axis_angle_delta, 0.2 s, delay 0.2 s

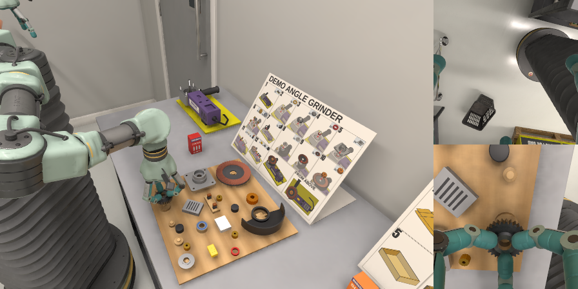R 24 -562 59, 0 0 -100, -29 96 0, 19, tips 0 -19 133, 14 8 133, -16 9 133. L 391 226 338, 0 0 -100, 0 -100 0, 142, tips 0 82 147, 71 -41 147, -71 -41 147. Base. Camera -449 -882 663, 75 25 -61, 32 -95 0

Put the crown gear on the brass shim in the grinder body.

right position: 6.6 1.3 3.9; gripper: 0.5; thumb: 0.0 0.4 -0.2; index: -0.5 -0.3 -0.3; middle: 0.5 -0.4 -0.3
left position: 0.0 0.0 0.0
base: 0.0 0.0 0.0
